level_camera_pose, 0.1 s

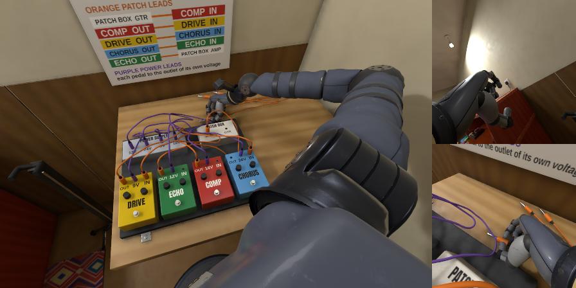R -23 536 545, -36 88 -31, -45 13 88, 2, tips 19 33 106, 18 58 108, 7 44 68, -10 40 60, -21 40 55. L -537 310 46, -62 50 60, 36 87 -35, 33, tips 15 -13 110, 15 -80 110, 7 -43 74, -10 -40 66, -21 -39 60. Base. Head -46 52. Camera 539, 0 79 62, 100 0 0
R494634386464588469455513588002t500500500i500500500m500500500r500500500l500500500 L366577262438550560536587465033t500500500i500500500m500500500r500500500l500500500 B500500500 E500500

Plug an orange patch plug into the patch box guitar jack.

R496635387464588469455513588000t500512494i503486492m500500498r500500498l500501498 L366577262438550560536586465034i499499500r500500499
